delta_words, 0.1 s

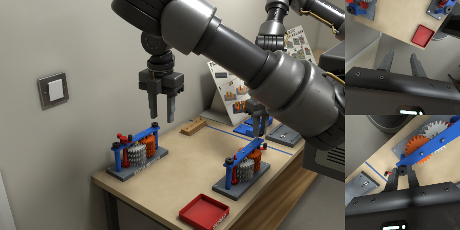R 288 546 1024, 0 100 0, -89 0 -46, 22. L -34 389 827, 0 100 0, 87 0 -50, 41. Base. Camera 1487, -1 42 91, 100 2 0

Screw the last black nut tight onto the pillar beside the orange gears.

R down 8 near 1 close 22 L right 0 open 1
